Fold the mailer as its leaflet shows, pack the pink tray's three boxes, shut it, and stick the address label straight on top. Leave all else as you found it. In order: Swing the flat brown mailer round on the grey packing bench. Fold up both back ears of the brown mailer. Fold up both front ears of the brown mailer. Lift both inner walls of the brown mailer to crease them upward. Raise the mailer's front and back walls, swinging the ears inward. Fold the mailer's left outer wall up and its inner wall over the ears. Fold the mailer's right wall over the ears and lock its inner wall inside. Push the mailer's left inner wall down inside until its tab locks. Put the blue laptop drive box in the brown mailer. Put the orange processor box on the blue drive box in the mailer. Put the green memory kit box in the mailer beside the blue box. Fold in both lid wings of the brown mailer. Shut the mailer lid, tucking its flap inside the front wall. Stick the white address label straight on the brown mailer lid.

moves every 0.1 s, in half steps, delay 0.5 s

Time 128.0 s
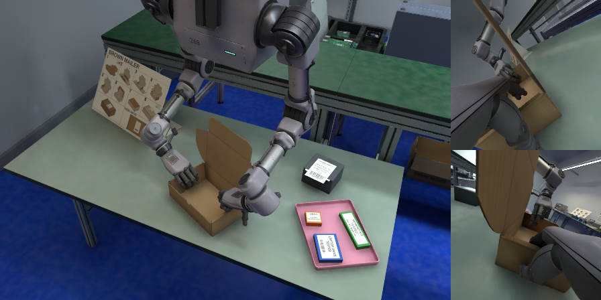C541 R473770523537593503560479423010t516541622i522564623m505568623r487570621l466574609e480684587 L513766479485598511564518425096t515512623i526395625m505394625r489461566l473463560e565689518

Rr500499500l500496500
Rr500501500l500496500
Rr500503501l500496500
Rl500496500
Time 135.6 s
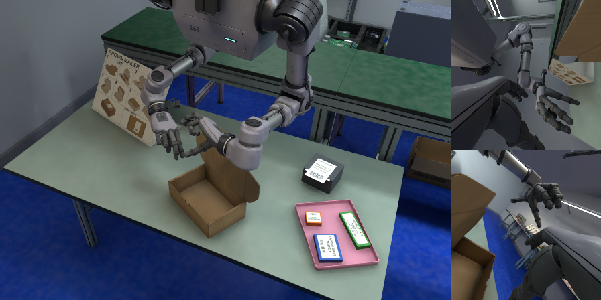C541 R462717500513587453540452422096t515488623i526605624m505606625r489540566l473538560e492661598 L476690485413547516511550414087t515504625i525403626m505402625r489460566l473463560e560677522

L500498500
hold
hold
hold
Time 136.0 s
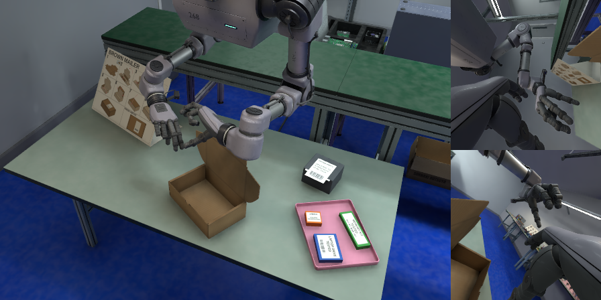C541 R462708500513587453540452422096t515488623i526605624m505606625r489540566l473538560e492652598 L476681485413547516511550414087t515504625i525403626m505402625r489460566l473463560e560668522

hold
B498500496
B495500490
B492501483
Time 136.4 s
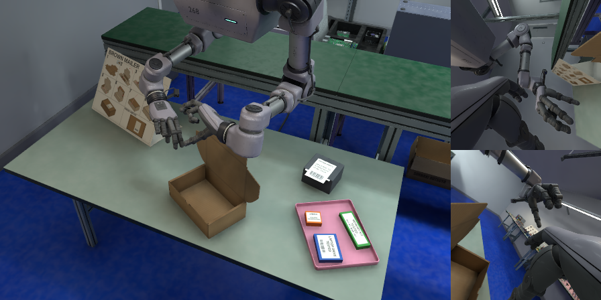C541 R462707500513587453540452422096t515488623i526605624m505606625r489540566l473538560e491649598 L476680485413547516511550414087t515504625i525403626m505402625r489460566l473463560e560665522

B489501476
B485501469
B482501462
B479502456
B476503450
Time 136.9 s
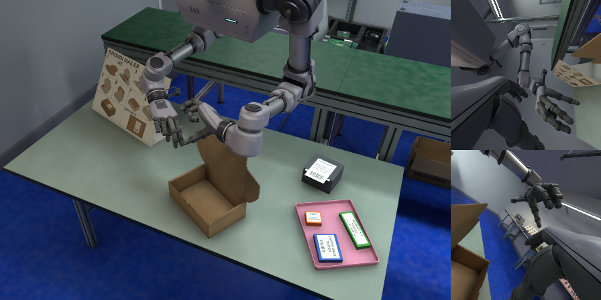C541 R462707502512587453538452421096t515488623i526605624m505606625r489540566l473538560e495649600 L475679488414547519508550414087t515504625i525403626m505402625r489460566l473463560e561665522

B473503444
B471503439
B469503433
R500500500 B468504431
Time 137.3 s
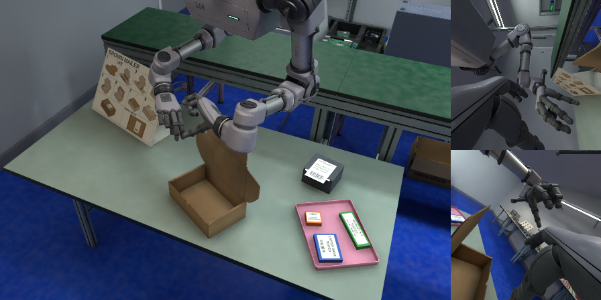C541 R464707513506587451529452417096t515488623i526605624m505606625r489540566l473538560e507649607 L475679497416547528499550414087t515504625i525403626m505402625r489460566l473463560e565665522

B466504427
B464504424
B462505420
B461505418
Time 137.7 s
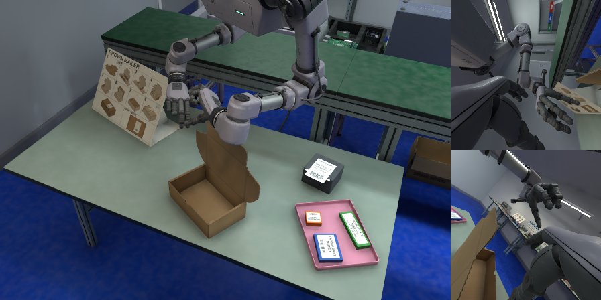C541 R469707529499587451516452414096t515488623i526605624m505606625r489540566l473538560e523649613 L478679511422547541485550415087t515504625i525403626m505402625r489460566l473463560e569665521

B461505416
B461505417
B461505418
B461505418
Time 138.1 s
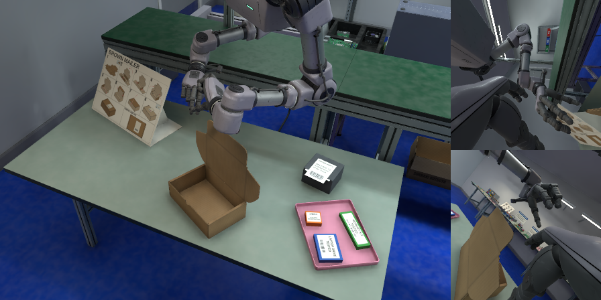C541 R481707551486587453493452413096t515488623i526605624m505606625r489540566l473538560e559649619 L485679531435547560464550421087t515504625i525403626m505402625r489460566l473463560e577665518

B462505418
B462505419
B464505423
B465504425
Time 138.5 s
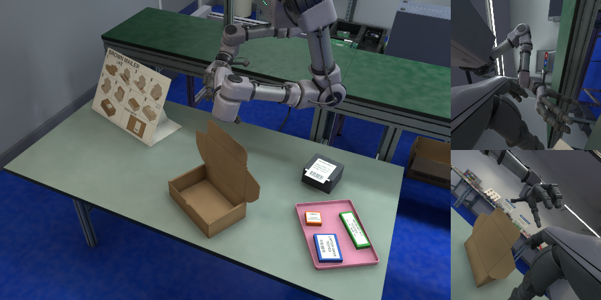C541 R500707569475587458471452417096t515488623i526605624m505606625r489540566l473538560e592649615 L498679549452547574445550433087t515504625i525403626m505402625r489460566l473463560e583665513

B467504430
B468503433
B470503437
B473503443
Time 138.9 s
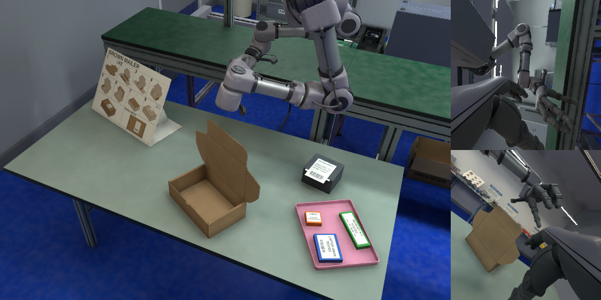C541 R521707582465587465452452427096t515488623i526605624m505606625r489540566l473538560e621649604 L515679563472547584430550449087t515504625i525403626m505402625r489460566l473463560e588665507

B476503448
B479502455
B481501461
B484501467
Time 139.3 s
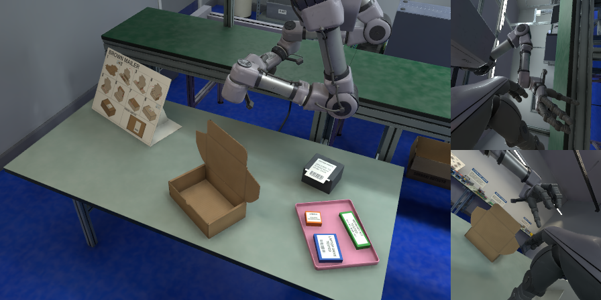C541 R540707588459587473438452438096t515488623i526605624m505606625r489540566l473538560e643649589 L531679571490547588421550464087t515504625i525403626m505402625r489460566l473463560e591665501

B488501473
B491501481
B494500488
B497500494
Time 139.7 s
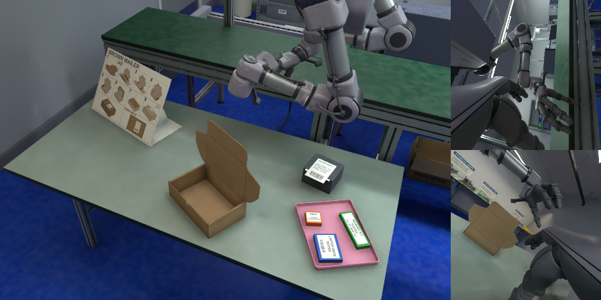C541 R554707590455587479430452448096t515488623i526605624m505606625r489540566l473538560e657649576 L542679574502547588417550476087t515504625i525403626m505402625r489460566l473463560e592665496

hold
hold
hold
hold
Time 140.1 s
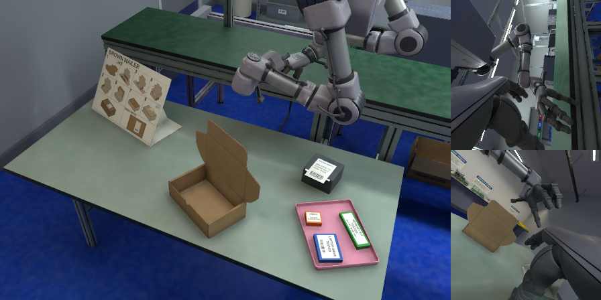C541 R561707590454587482426452452096t515488623i526605624m505606625r489540566l473538560e662649570 L548679575508547588416550481087t515504625i525403626m505402625r489460566l473463560e593665494

R516512489498494495500 L503522493493498501500
R536526477499488488500 L507546484486498502500
R562540464497480481500 L512570473479498504500
R572544455495476476500 L515586461474498504500
R568538460496478479500 L521592452472500505500
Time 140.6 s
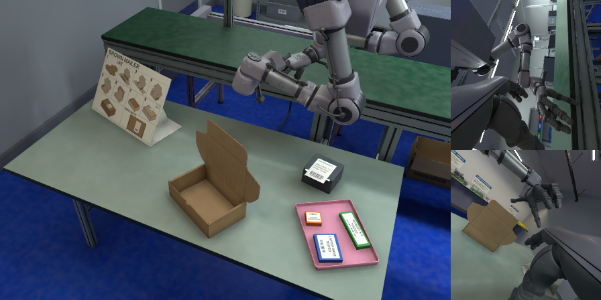C541 R561707590454587482426452453096t515488623i526605624m505606625r489540566l473538560e662649570 L548679575508547588416550481087t515504625i525403626m505402625r489460566l473463560e592665494

R548524471496486485500 L525588448472502505500
R526512485497492492500 L530586446470502504500
R509504495 L534580443470504504500
L535574439471506502500
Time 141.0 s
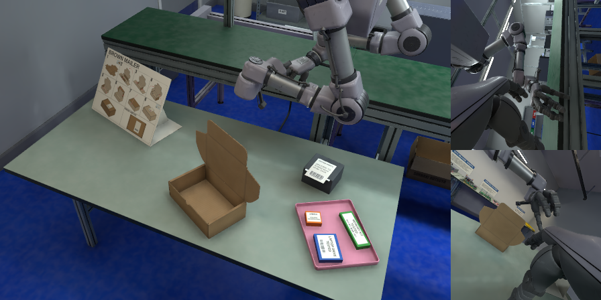C541 R571713584466591476427459445096t515488623i526605624m505606625r489540566l473538560e664647569 L549692570506557582415546474087t515504625i525403626m505402625r489460566l473463560e596664492

L541574433471508501500
L545566432473510501500
L548560430474512500500
L551556429475512498500
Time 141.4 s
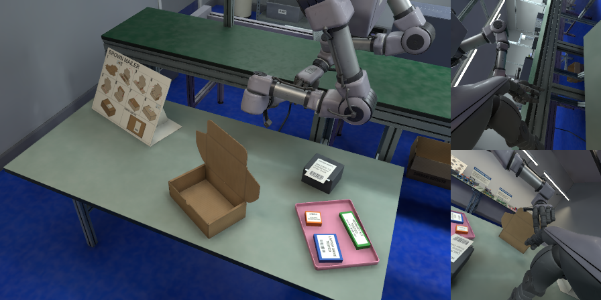C541 R580718578476593472429464440096t515488623i526605624m505606625r489540566l473538560e665646568 L555711558505573568413537467087t515504625i525403626m505402625r489460566l473463560e601661489

L555554426473512497500
L559548425474514495500
L560544424476514494500
L555540419478514495500
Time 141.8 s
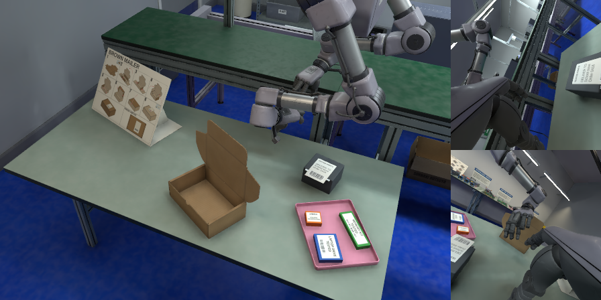C541 R580718578477593472429464439096t515488623i526605624m505606625r489540566l473538560e665646568 L565727543508585552411529466087t515504625i525403626m505402625r489460566l473463560e605658486

L550538415477514497500
L543536412477514498500
L539534406478514501500
L529530404479514504500
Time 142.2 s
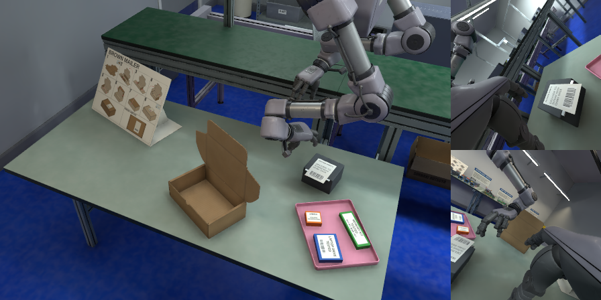C541 R580718579477593472429464439096t515488623i526605624m505606625r489540566l473538560e665646568 L577739526515593534408526470087t515504625i525403626m505402625r489460566l473463560e608655484

L523528399478516506500
L514524399480516506500
L511522396480516506500
L505518395482514507500
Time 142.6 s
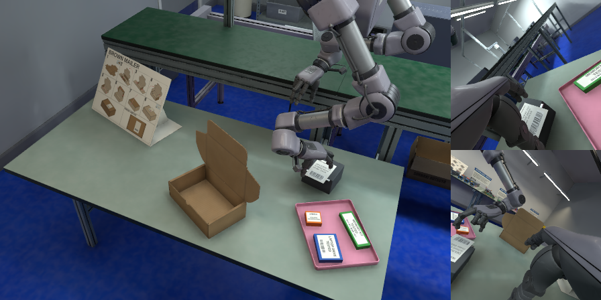C541 R580718578477593472429464440096t515488623i526605624m505606625r489540566l473538560e665646568 L588748506520597516406524475087t515504625i525403626m505402625r489460566l473463560e610652479

L498516396483514510500
L492514394483516510500
L489510401485514509500
L487506420488510508500
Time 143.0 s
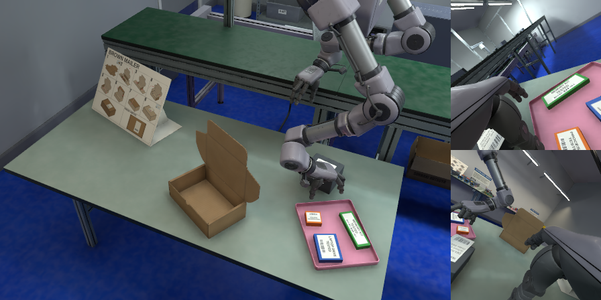C541 R580718579477593472429464440096t515488623i526605624m505606625r489540566l473538560e665646568 L592754483517599499403516483087t515504625i525403626m505402625r489460566l473463560e609649471

L488504438490508507500
L493502471
L499500493499502502500
hold
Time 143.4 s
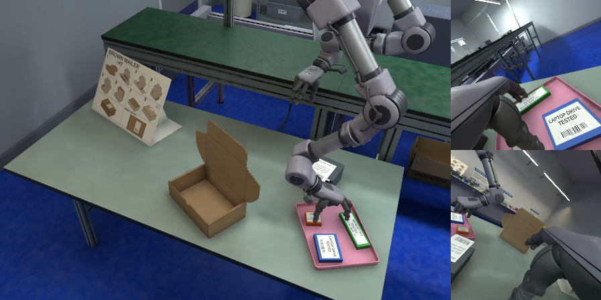C541 R580718578477593471429464440096t515488623i526605624m505606625r489540566l473538560e665646568 L591757460510598485401509492087t515504625i525403626m505402625r489460566l473463560e605646462

hold
hold
L500500500
L502512501
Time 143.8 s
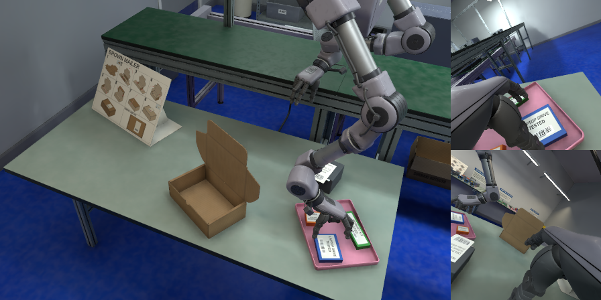C541 R580718578477593472429464440096t515488623i526605624m505606625r489540566l473538560e665646568 L589758449505598480400504497087t515504625i525403626m505402625r489460566l473463560e604645459

L503530503
L504544506
L504548506
L503542503
L501534503
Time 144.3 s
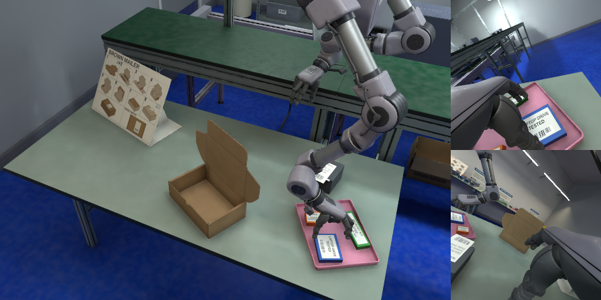C541 R580718578477593472429464440096t515488623i526605624m505606625r489540566l473538560e665646568 L589758449505598480400504497087t515504625i525403626m505402625r489460566l473463560e604645459

L499528502
L500520500
L501514498
hold
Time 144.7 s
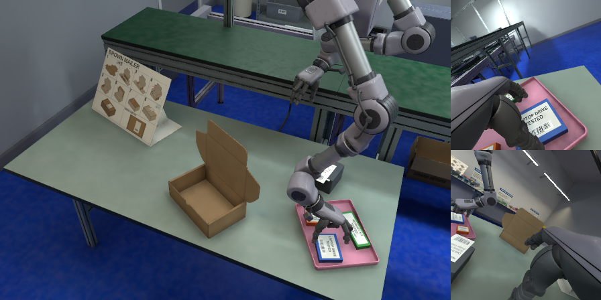C541 R580718579477593472429464439096t515488623i526605624m505606625r489540566l473538560e665646568 L590767450505598480400504497087t515504625i525403626m505402625r489460566l473463560e599652465

hold
hold
Lt500498500i500503500m500503500
Lt500496500i500504500m500505500
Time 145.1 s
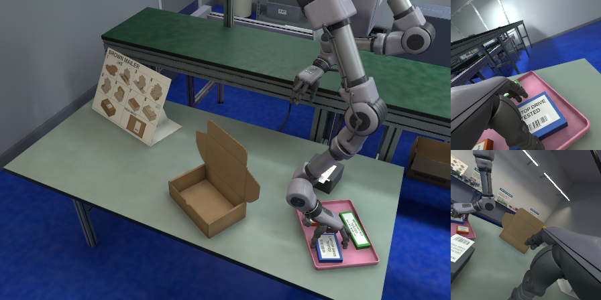C541 R580718578477593472429464440096t515488623i526605624m505606625r489540566l473538560e665646568 L590773450505598480400504497087t515504625i525403626m505402625r489460566l473463560e596656469

Li500504500
Lt500496500i500504500m500505500
Lt500495500i500504500m500505500
Lt500495500i500504500m500505500
Lt500495500i500504500m500505500
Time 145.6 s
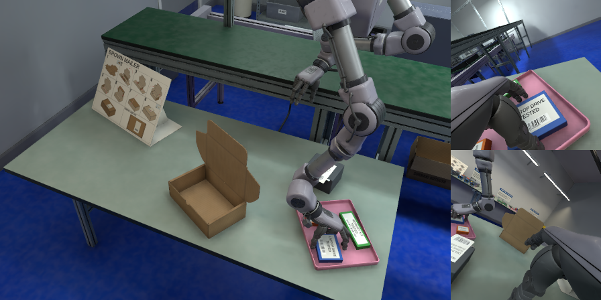C541 R580718578477593472429464440096t515488623i526605624m505606625r489540566l473538560e665646568 L590773450504598480400504497084t515504625i525405626m505404625r489460566l473463560e596656469

Lt500494500i500504500m500505500
Lt500494500i500504500m500505500
Lt500497501i500500499m500501500
Lt500492501i500502500m500503500r500500499l500500499
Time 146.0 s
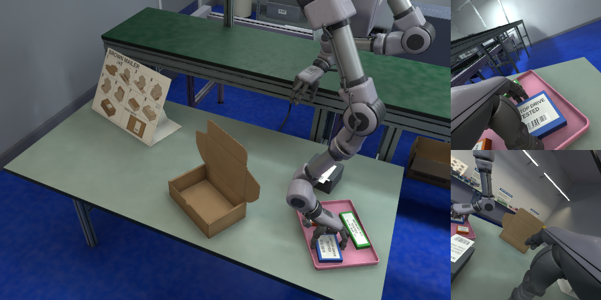C541 R580718578477593472429464440096t515488623i526605624m505606625r489540566l473538560e665646568 L590773450504598480400504497076t515501624i524410626m505410625r489460566l473463560e596656469

Lt500486501i500505500m500505499r500500497l500500497
Lt500483500i499507500m500507499
Lr500500497
Lt500483500i499507500m500508499r500500497l500500498
Ll500500498
Lr500500497l500500498
Lr500499497l500500498
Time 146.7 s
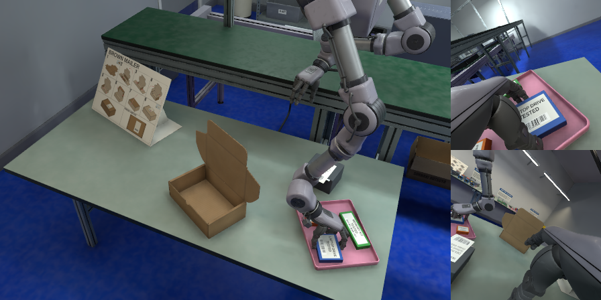C541 R580718578477593472429464440096t515488623i526605624m505606625r489540566l473538560e665646568 L590773450504598480400504497071t515499624i524413625m505413625r489460564l473463557e596656468

hold
Lr500499497l500499498
hold
hold
L502486501t501483500r500499499l500499498
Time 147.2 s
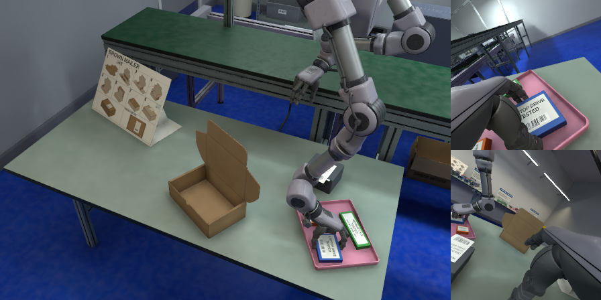C541 R580718578477593472429464440096t515488623i526605624m505606625r489540566l473538560e665646568 L590773450504598480400503497070t515498624i524413625m505413625r489460559l473463555e596656468

L502470501
L501454498
L497444497
L485448494498494504500i499508500r500499500l500499500
L468458488497486507500
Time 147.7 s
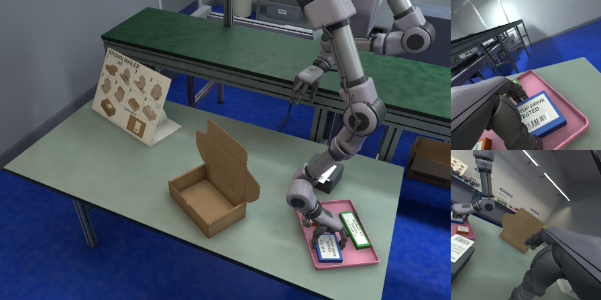C541 R580718578477593472429464440096t515488623i526605624m505606625r489540566l473538560e665646568 L590773450504598480400503497070t515498624i524413625m505413625r488459557l473462553e597655468

L443466480494476513500
L425470471493468516500
L412472468494460519500
L408476471496456520500
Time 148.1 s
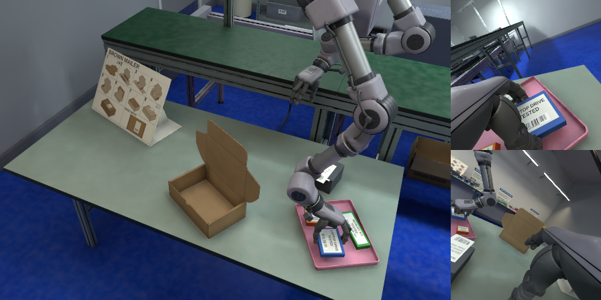C541 R580718578477593471429464440096t515488623i526605624m505606625r489540566l473538560e665646568 L590763450504598480400504496070t515498624i524413625m505413625r488458556l472461551e602647461

L413480479497458516500
L419482486499458513500
L419482495499458513500
L418482499500458511500
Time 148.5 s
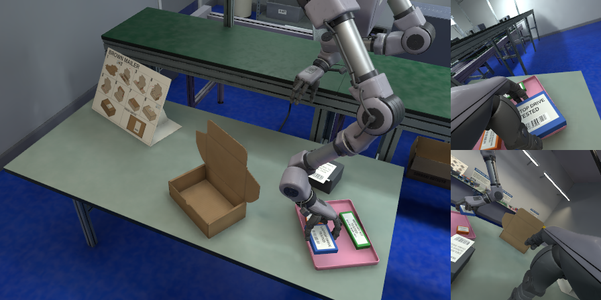C541 R580718579477593471429464440096t515488623i526605624m505606625r489540566l473538560e665646568 L576755445499597475403492476070t515498624i524413625m505413625r488457556l472460551e594640447

L417484505502456510500
L416486511501454512500
L416488518501454512500
L420490524502456510500
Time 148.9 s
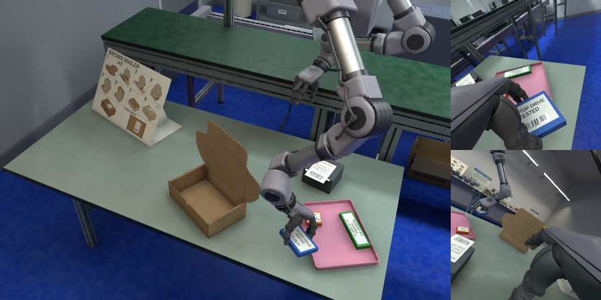C541 R580718579476593472429464440096t515488623i526605624m505606625r489540566l473538560e665646568 L557751440496596472418481447070t515498624i524413625m505413625r488457556l472460551e580634435

L420492528502456510500
L425496531503458508500
L429498532504460506500
L425496537507460505500
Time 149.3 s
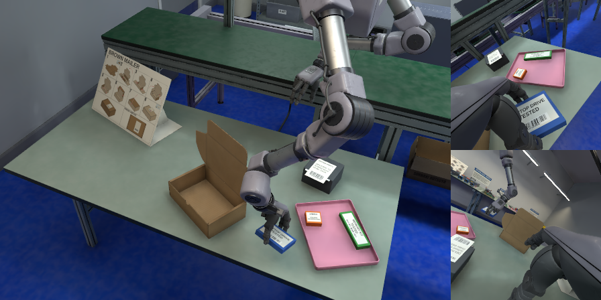C541 R580718578476593472429464440096t515488623i526605624m505606625r489540566l473538560e665646568 L539747442498596471442475422070t515498624i524413625m505413625r488457556l472460551e567630430

L425496541509458504500
L428498540510458502500
L428498545513458501500
L433498549513462499500t502484500
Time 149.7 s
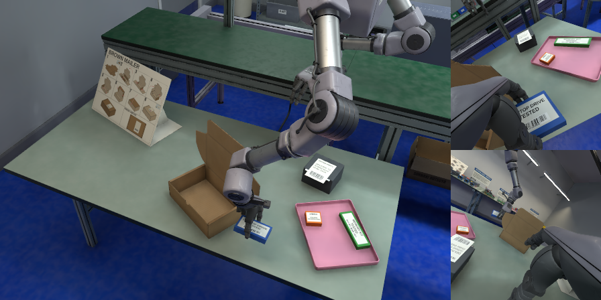C541 R580718578477593472429464440096t515488623i526605624m505606625r489540566l473538560e665646568 L522746449502596473472474407070t515498624i524413625m505413625r488457556l472460551e560631431

L436500555513464499500
L441500559513466499500
L442500566513464499500
L441502575516464498500
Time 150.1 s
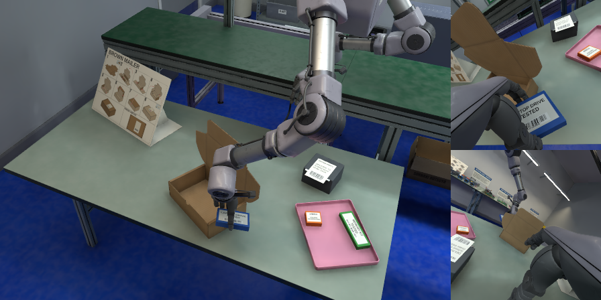C541 R580718578477593472429464440096t515488623i526605624m505606625r489540566l473538560e665646568 L506746458507598481504481402070t515498624i524413625m505413625r488457556l472460551e554636434

L440506581517464496500
L442508582517466496500
L453508571516472498500
L467510560512478499500
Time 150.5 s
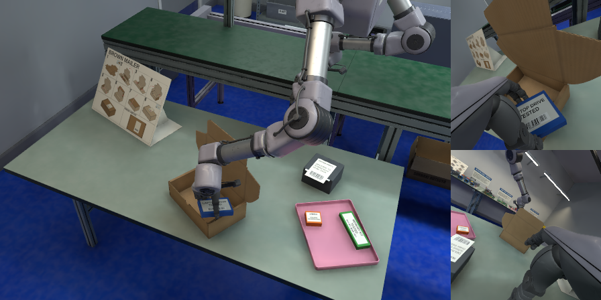C541 R580718578477593472429464439096t515488623i526605624m505606625r489540566l473538560e665646568 L492746471512599494530490405070t516498624i524413625m505413625r488457556l472460551e551644441

L493514545507486499500
L517518536
L529528528500498500500
L528540525
